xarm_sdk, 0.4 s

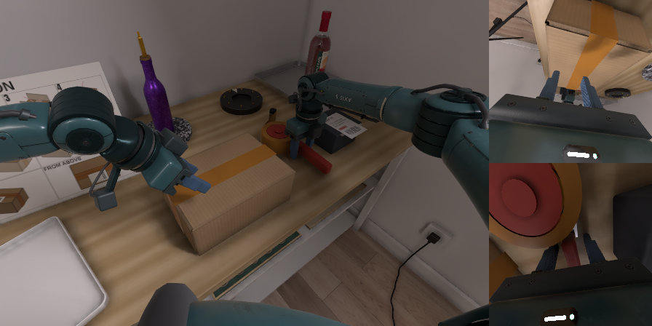R 595 -329 757, -1 -1 -100, 31 -95 0, 48. L 423 -13 907, 20 -53 -82, 94 35 0, 42. Base. Head -15 44. Camera 109 -21 1236, 70 -19 -69, -26 -97 0
right.set_servo_cartesian([594.6, -329.2, 757.3, 179.8, 0.9, 18.2])
right.set_gripper_position(370)
left.set_servo_cartesian([423.1, -13.3, 907.1, 179.8, 34.5, 110.5])
left.set_gripper_position(321)
base.move(0.0, 0.0, 0.0)
head.move(-15.0, 43.9)

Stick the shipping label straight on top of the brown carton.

right.set_servo_cartesian([594.2, -331.4, 809.5, 181.2, -0.2, 17.9])
left.set_servo_cartesian([422.2, -13.1, 907.0, 179.8, 34.5, 110.5])
